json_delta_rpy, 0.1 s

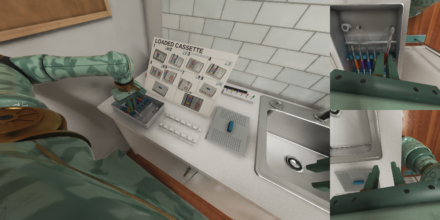R 363 -230 169, 0 0 -100, -99 -17 0, 30. L 332 361 71, -1 0 -100, -98 22 1, 6. Base. Head 34 50. Camera 128 43 464, 53 36 -77, 55 -83 0

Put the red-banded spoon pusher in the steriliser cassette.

{"left": {"position": {"x": -4.0, "y": 13.1, "z": -0.2}, "rotation": {"roll": 0.5, "pitch": -0.2, "yaw": 3.6}, "grip": 0.00}}
